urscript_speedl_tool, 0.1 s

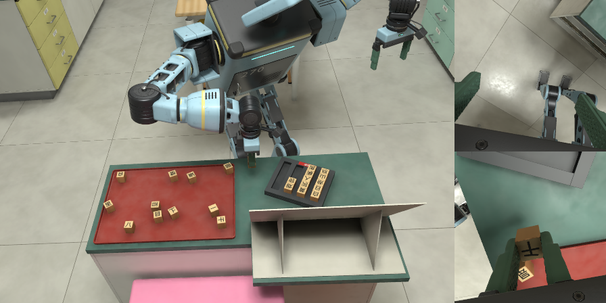R 5 963 920, -1 100 1, 3 1 -100, 25. L 481 774 1160, 0 100 0, -92 0 -40, 110. Base. Camera 1056, -6 71 71, 100 8 0

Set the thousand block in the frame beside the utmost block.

speedl(in_tool([0.179, 0.087, -0.001, -0.01, 0.01, -1.51]), a=5) # right
rq_move(255) # right
speedl(in_tool([0.000, 0.000, 0.000, 0.00, 0.00, 0.00]), a=5) # left
rq_move(0) # left
set_base([0.000, 0.000, 0.00])
